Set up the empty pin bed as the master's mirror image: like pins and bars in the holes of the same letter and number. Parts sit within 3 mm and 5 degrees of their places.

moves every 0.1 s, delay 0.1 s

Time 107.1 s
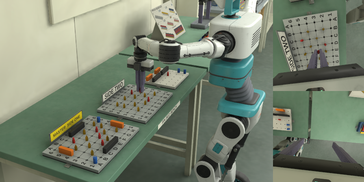C524 R610636841500600500550500587128e680594831 L502689680500600501589500455010e532611612

L494513491
L498516496
L500518499
L500514500
hold
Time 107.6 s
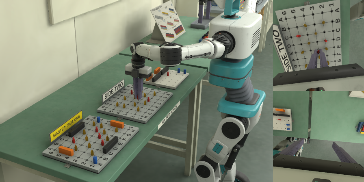C524 R610636841500600500550500587128e680594831 L500697676500600500589500455010e533614610

L500501501
hold
L500500500
L500502500
L500505500
L500506499
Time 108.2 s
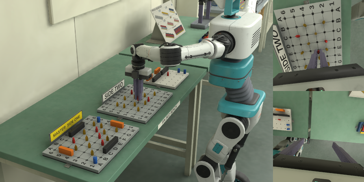C524 R610636841500600500550500587128e680594831 L500698676500600500589500455010e533614610

hold
L501502499
L501502500
L501504500
L500506500
